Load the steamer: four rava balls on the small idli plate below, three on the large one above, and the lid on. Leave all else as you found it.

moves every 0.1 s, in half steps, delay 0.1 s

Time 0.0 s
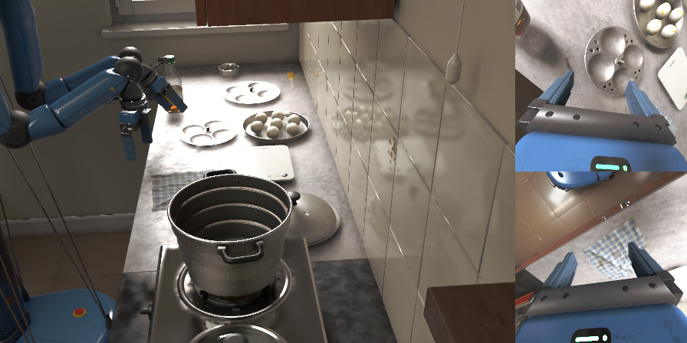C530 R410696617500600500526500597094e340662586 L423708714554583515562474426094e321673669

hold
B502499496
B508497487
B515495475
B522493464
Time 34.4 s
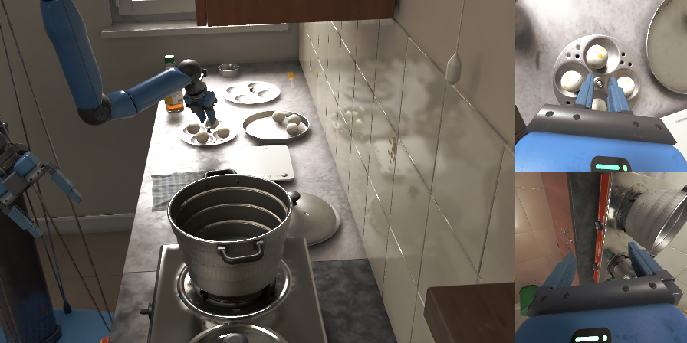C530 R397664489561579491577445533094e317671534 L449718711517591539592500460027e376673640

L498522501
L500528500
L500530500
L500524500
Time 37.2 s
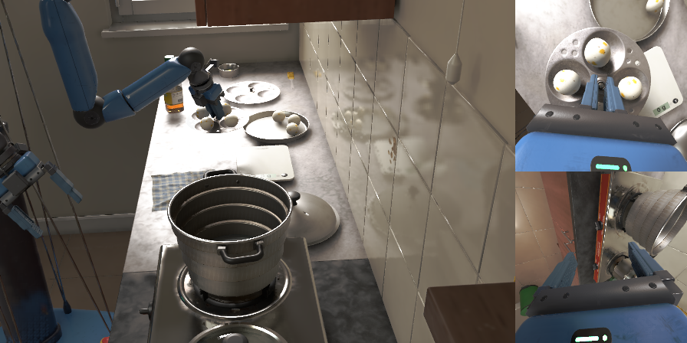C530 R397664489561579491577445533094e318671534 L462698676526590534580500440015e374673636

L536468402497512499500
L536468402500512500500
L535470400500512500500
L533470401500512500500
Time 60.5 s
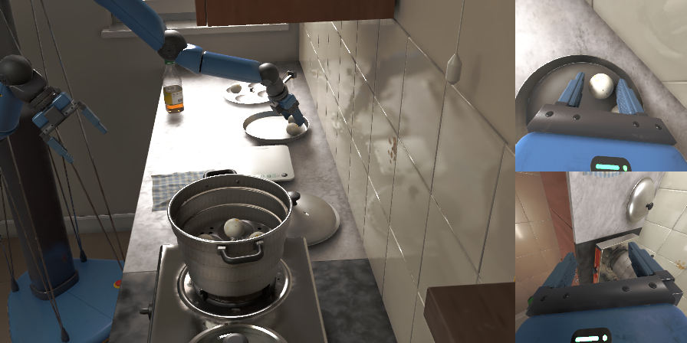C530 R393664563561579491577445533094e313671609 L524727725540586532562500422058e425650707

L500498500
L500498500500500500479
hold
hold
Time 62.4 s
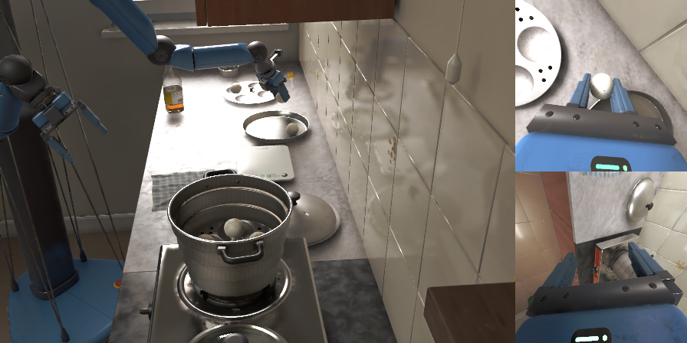C530 R393664563561579491577445533094e313671609 L513717758538586535568500427038e413658720

L466500602502496499500
L463500601500494500500
L464500598500494500500
L468498588500496500500
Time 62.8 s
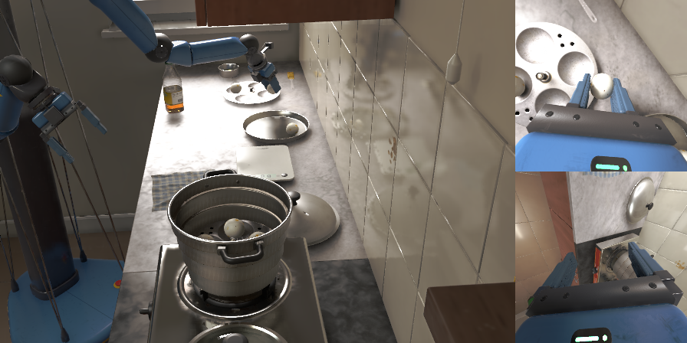C530 R393664563561579491577445533094e313671609 L505718780537586536571500429038e410658728

L480498551
L492500515500498500500
hold
L501498497
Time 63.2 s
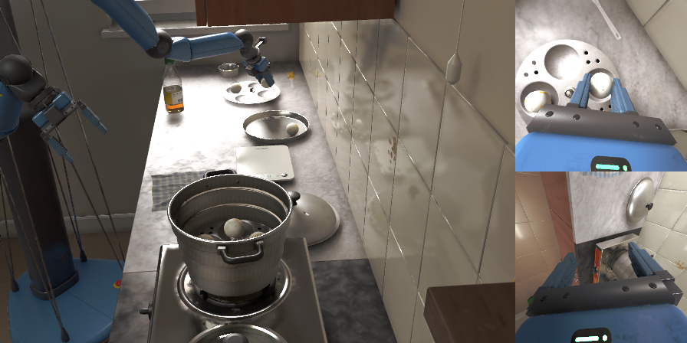C530 R393664563561579491577445533094e313671609 L500718793536586537572499431038e409657733

hold
hold
hold
L500510500
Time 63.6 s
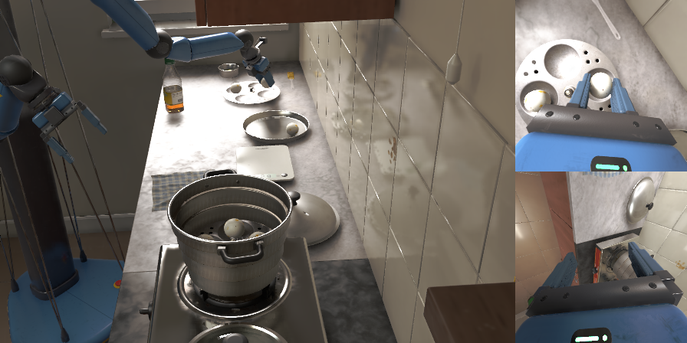C530 R393664563561579491577445533094e313671609 L500718792536586537573500431038e410657733

L500520500
L500530500
L501534502
L500528500
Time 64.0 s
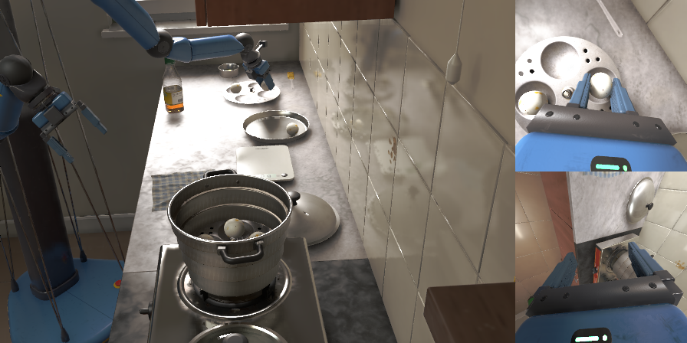C530 R393664563561579491577445533094e313671609 L501722793536586537573500431038e410656734

L498518501500500500515
L498508501
hold
hold
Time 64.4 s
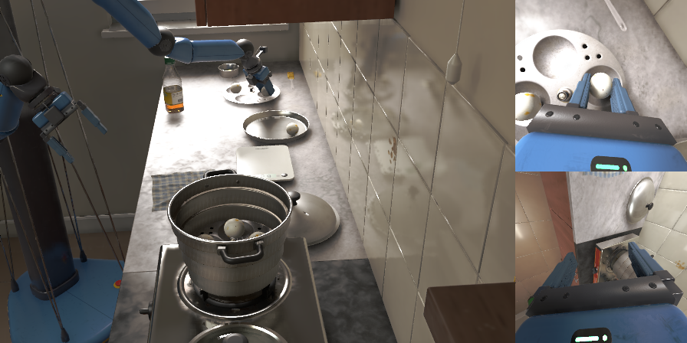C530 R393664563561579491577445533094e313671609 L501727793536586537573500431038e412655734

L499500498
hold
L499498498
L501474497
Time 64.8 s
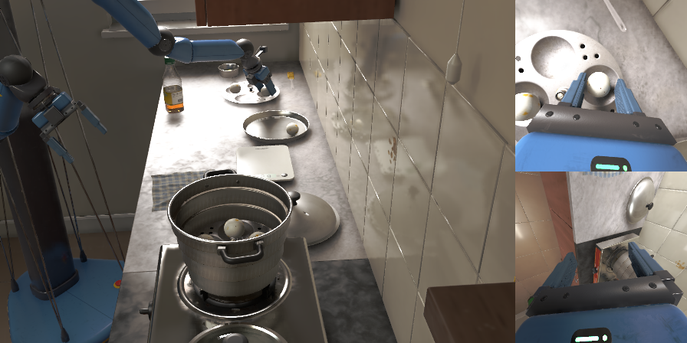C530 R393664563561579491577445533094e313671609 L501726793536586537573500431053e412655734

L504450489500504500504
L509446458500512500500
L519456427500520500500
L524476409501522502500
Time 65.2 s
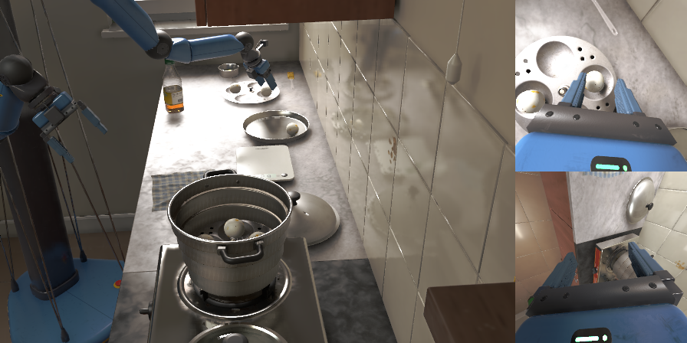C530 R393664563561579491577445533094e313671609 L502718788537586535570499428055e409658731

L525490402501518502500
L524498400500516500500
L524500400500516500500
L524498400500518500500
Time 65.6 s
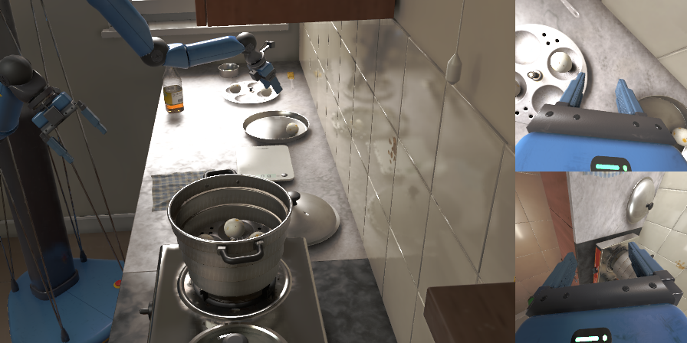C530 R393664563561579491577445533094e313671609 L507715767541586530558501419057e407661723

L524496400498518501500
L524498400498516501500
L524500400500516500500
L524500400500518500500
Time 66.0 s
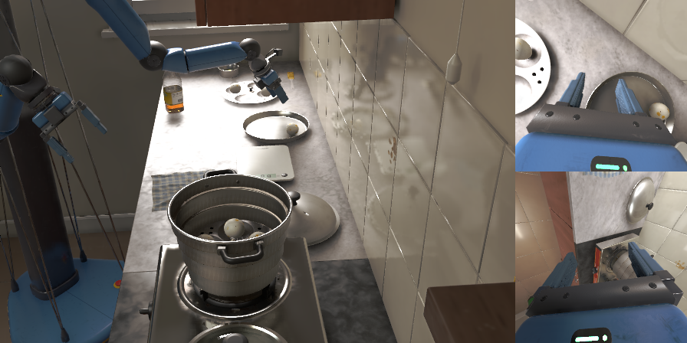C530 R393664563561579491577445533094e313671609 L512714745545586525547501412057e408662716

L524498400497518499500
L524498400497516499500
L523498403500516500500
L522506415500516500500
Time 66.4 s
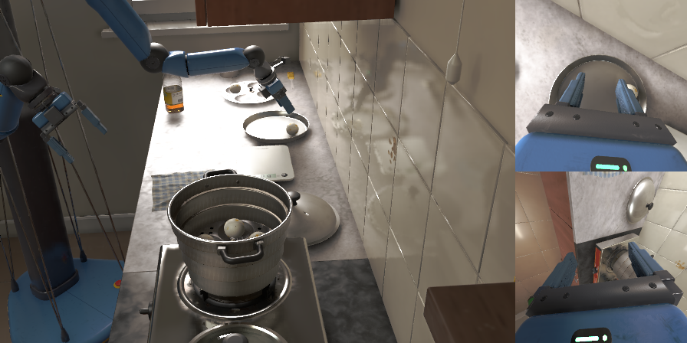C530 R393664563561579491577445533094e313671609 L518714723548586518536500407057e410661710

L519514432498514501500
L511510462498510501500
L503502488
hold
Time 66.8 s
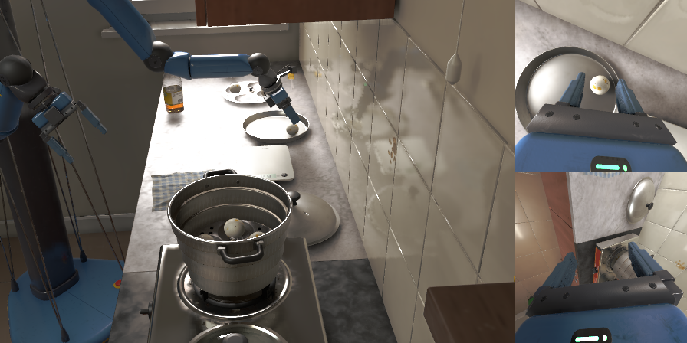C530 R393664563561579491577445533094e313671609 L522716708549586513526500403057e414658705

hold
hold
hold
L501512502
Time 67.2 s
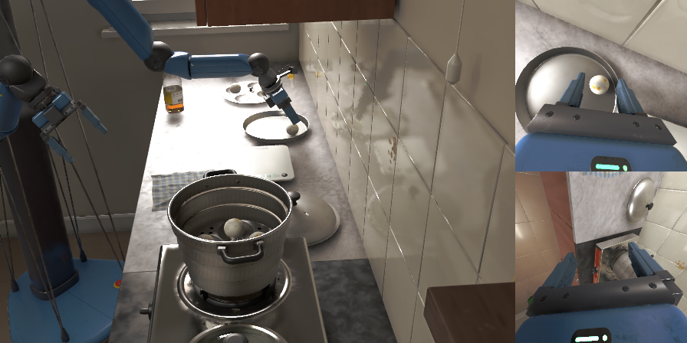C530 R393664563561579491577445533094e313671609 L522716708549586513525500403057e414658705

L501526502
L501538502
L500542500
L500536500
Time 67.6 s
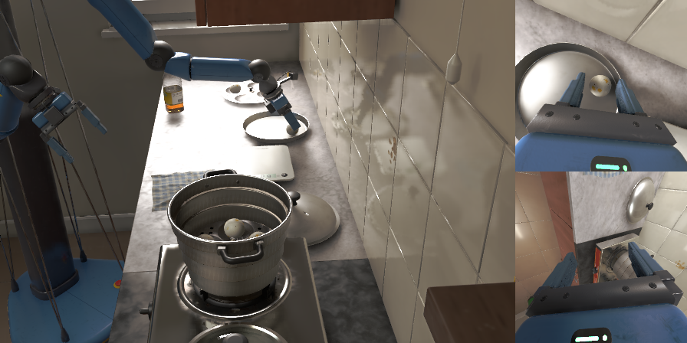C530 R393664563561579491577445533094e313671609 L522723708549586513525500403057e415658705

L500526500
L498512501
L498502501
hold
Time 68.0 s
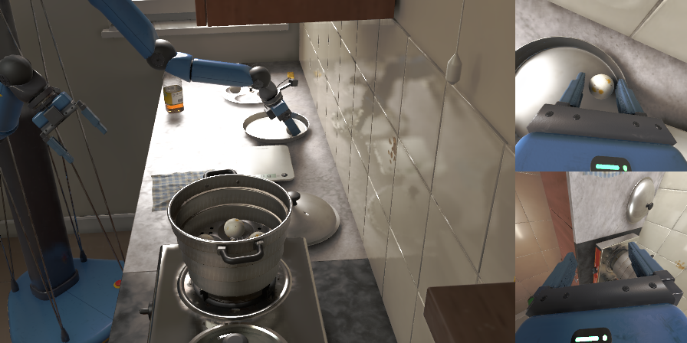C530 R393664563561579491577445533094e313671609 L522727708549586513525500403057e416657705

L500500500500500500481
hold
hold
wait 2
L500500500502500499497
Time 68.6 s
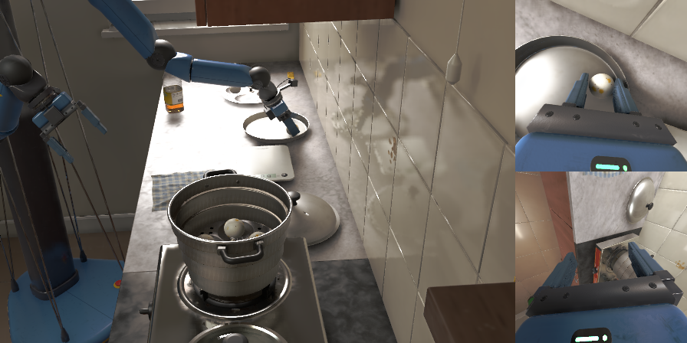C530 R393664563561579491577445533094e313671609 L522728708549586513525500403038e416657705

hold
L500500500
hold
hold
L499472503498498501500
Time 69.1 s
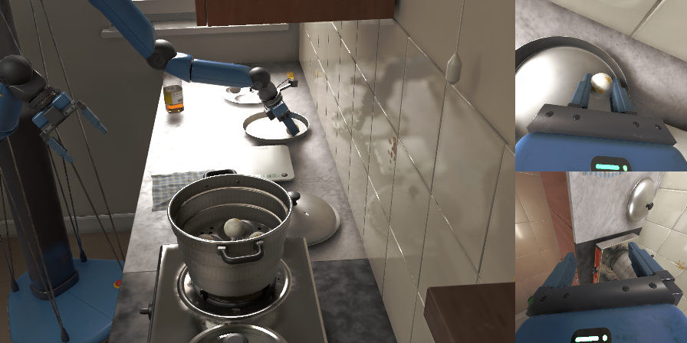C530 R393664563561579491577445533094e313671609 L522728708549586513525500403036e416657705

L494448511498496501500
L479446536500488500500
L463458563499480503500
L454478581499478503500
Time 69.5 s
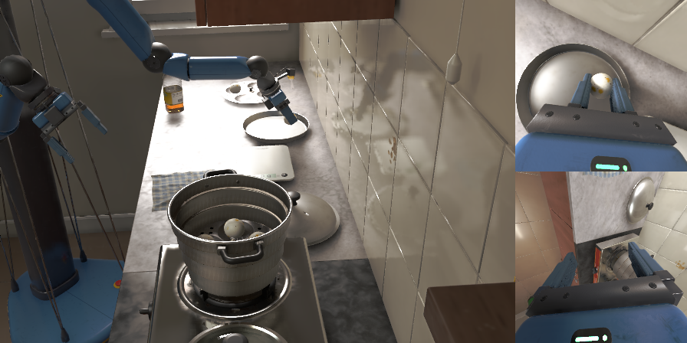C530 R393664563561579491577445533094e313671609 L519718713548586516532500405036e412659706

L451494589499480503500
L451502589499484503500
L453502588499484503500
L451502589499482503500
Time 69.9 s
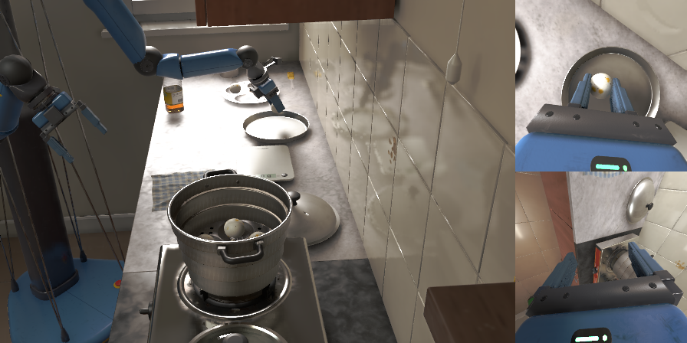C530 R393664563561579491577445533094e313671609 L508717733543588521545499411036e404664712

L448502588499482503500
L450502587500484500500
L450502587501484502500
L451502589499484503500
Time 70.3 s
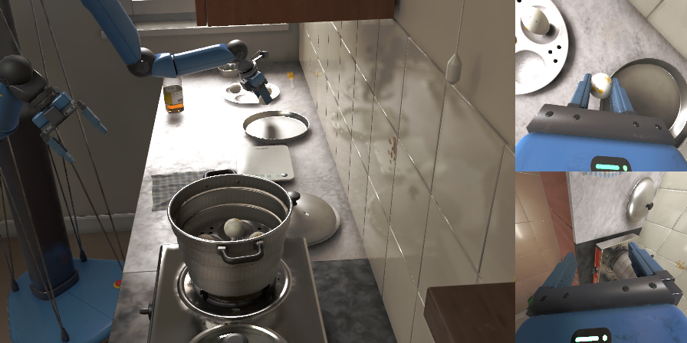C530 R393664563561579491577445533094e313671609 L497717752539588526556499417036e397667716

L451502589499482503500
L450502587499482503500
L450502587499484503500
L455500578501482502500
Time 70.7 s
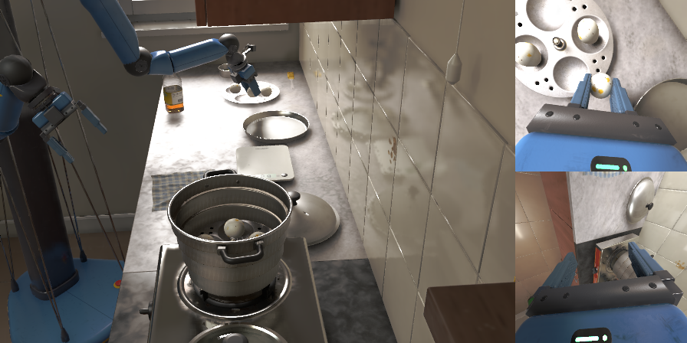C530 R393664563561579491577445533094e313671609 L486718772534589529566499425036e394667721

L461498564501480502500
L477498537
L494498511500496500500
L500498500
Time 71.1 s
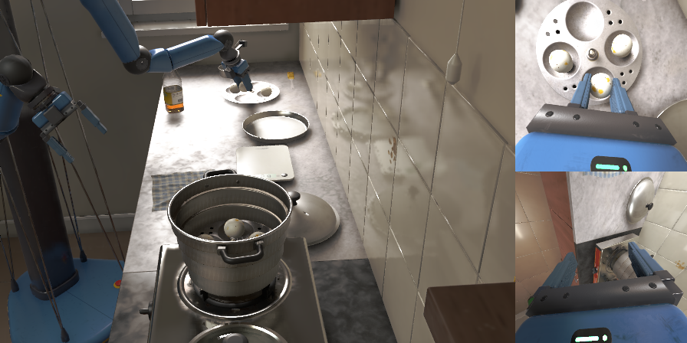C530 R393664563561579491577445533094e313671609 L479718783530590533574500433036e392667725

hold
hold
hold
L499510498
L499522498
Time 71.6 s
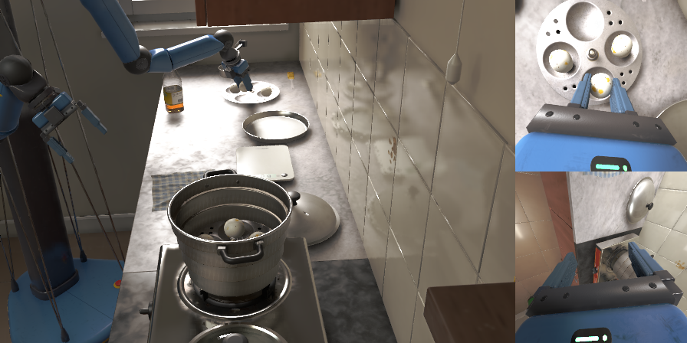C530 R393664563561579491577445533094e313671609 L479718783530590533574500433036e392667725

L497532499
L500534500
L500528500
L500518500500500500516
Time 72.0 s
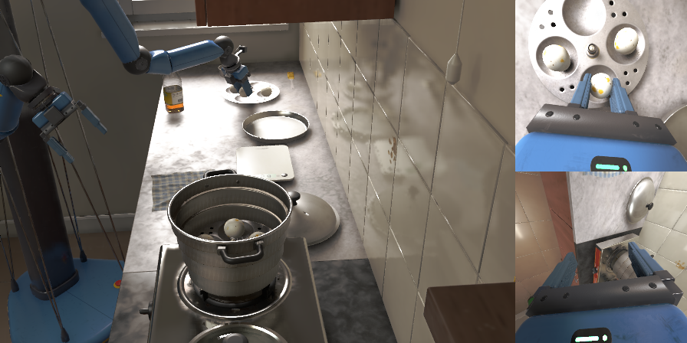C530 R393664563561579491577445533094e313671609 L479724783530590533574500433036e392667725

hold
hold
L500498500
hold
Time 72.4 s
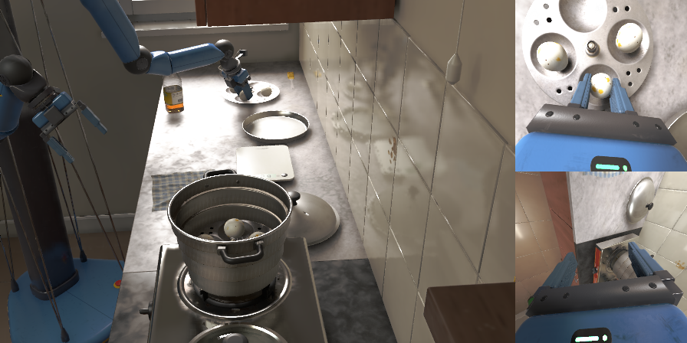C530 R393664563561579491577445533094e313671609 L479727783530590533574500433038e392667725

hold
L500496500
L498474501502494499500
L501450506504488498475
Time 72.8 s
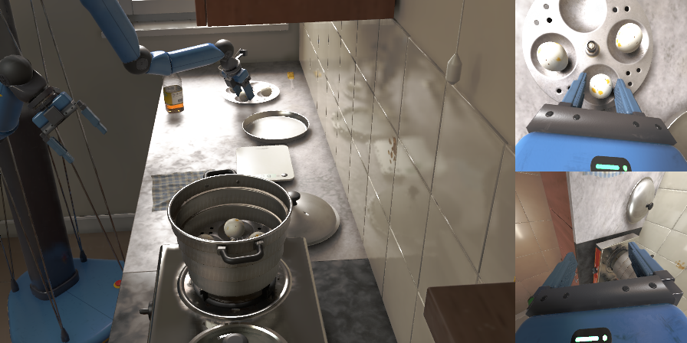C530 R393664563561579491577445533094e313671609 L479726783530590533574500433052e392667725

L512450534504484498500
L522462562505482496500
L523490569505480496500
L520512561505482497500
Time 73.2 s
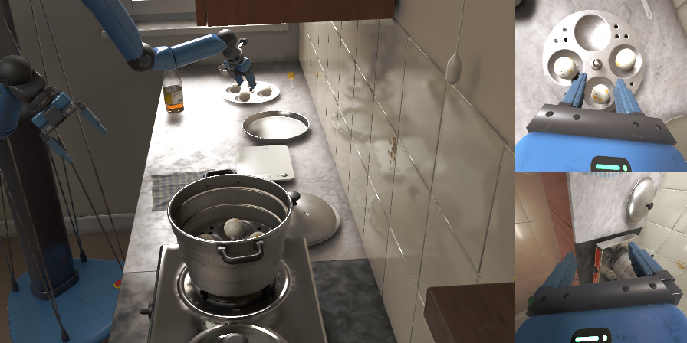C530 R392664563561579491577445533094e313671609 L482717790528588539581500442046e397665728

L512512536504488498500
L502502510
hold
hold
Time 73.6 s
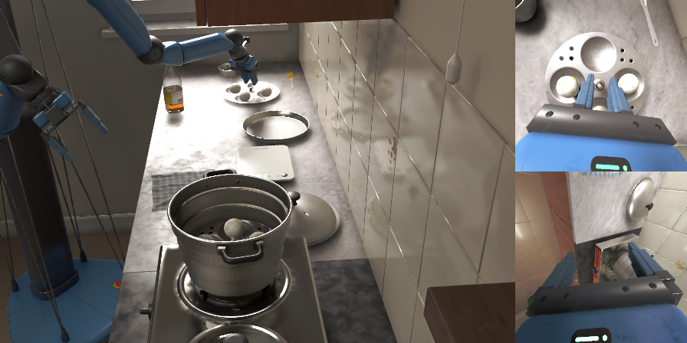C530 R393664563561579491577445533094e313671609 L485719799525587543586500450027e402662732

hold
hold
hold
hold
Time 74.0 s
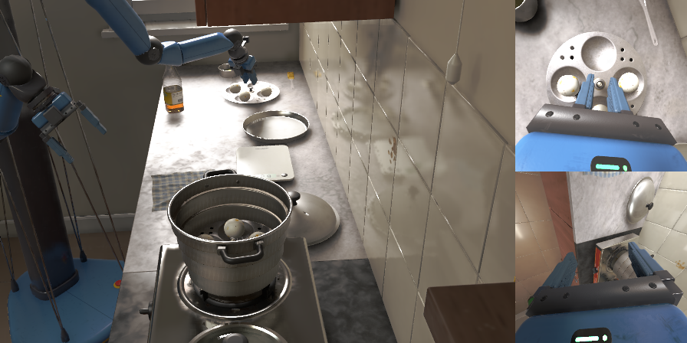C530 R392664563561579491577445533094e313671609 L484718798525587543586500450027e402662732

L498510501
L498520501
L498526501
L501530502
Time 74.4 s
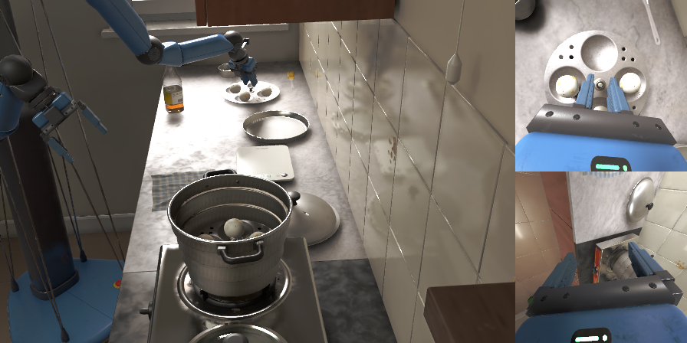C530 R393664563561579491577445533094e313671609 L484721799525587543586500450027e402662732

L500524500
L500514500
hold
hold
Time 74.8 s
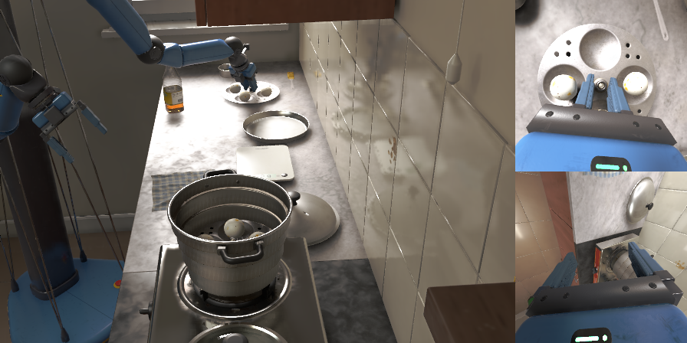C530 R393664563561579491577445533094e313671609 L484726799525587543586500450027e402661732

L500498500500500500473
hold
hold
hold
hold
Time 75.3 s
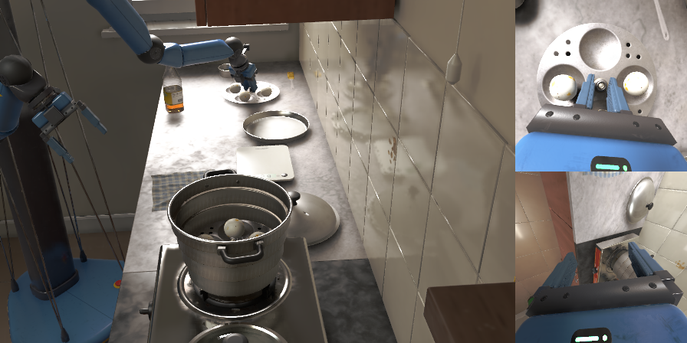C530 R393664563561579491577445533094e313671609 L484726799525587543586500450018e403661732

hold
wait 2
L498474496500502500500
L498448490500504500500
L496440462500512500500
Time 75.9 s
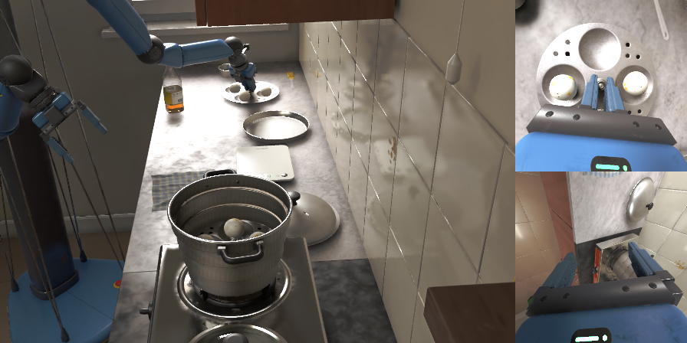C530 R393664563561579491577445533094e313671609 L484724799525587543586500449015e402662732

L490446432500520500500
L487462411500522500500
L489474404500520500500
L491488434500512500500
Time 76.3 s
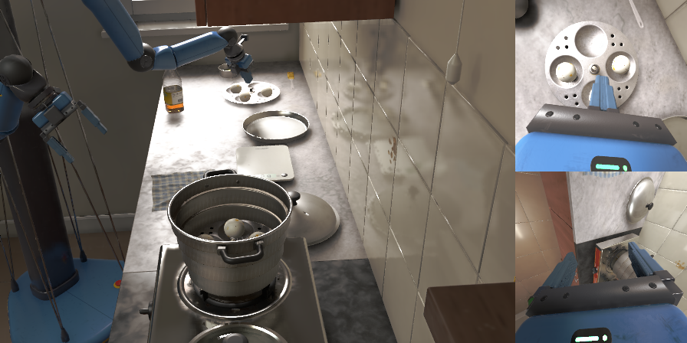C530 R393664563561579491577445533094e313671609 L483713786531587540579500439000e394667725

L497498475
hold
hold
L505506529500494500527
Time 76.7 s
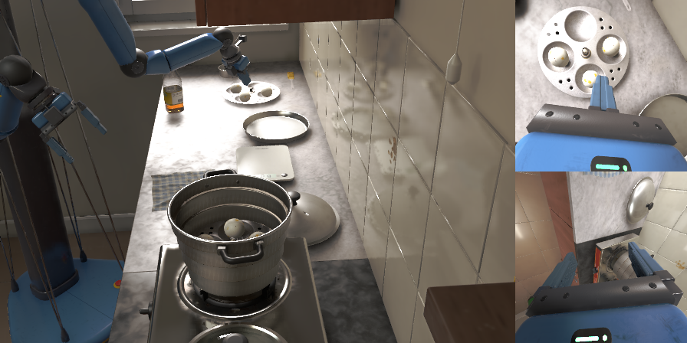C530 R393664563561579491577445533094e313671609 L482711777533586538576500435000e390669721

L509510558500488500500
L510512570500484500500
L511516572500484500500
L509526562500484500500
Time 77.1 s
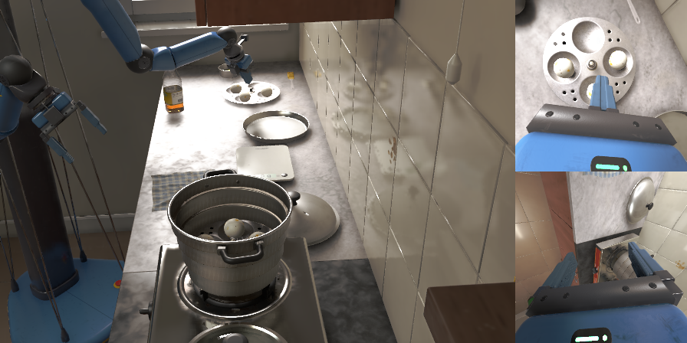C530 R393664563561579491577445533094e313671609 L483713787530587540581500441000e396666726

L507532548500486500500
L502520523
L501504506500498500500
hold
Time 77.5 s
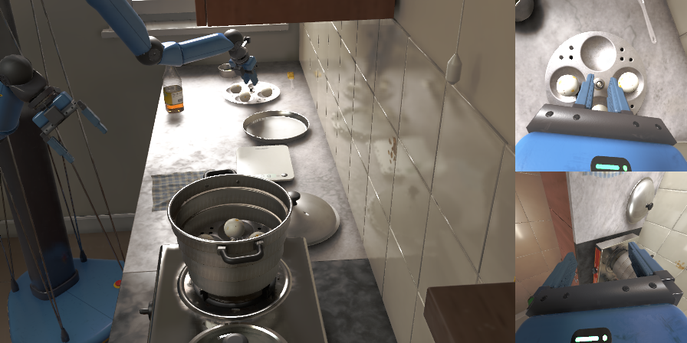C530 R393664563561579491577445533094e313671609 L485719798526587543586500448027e402662731

L499498498
hold
hold
L499510503
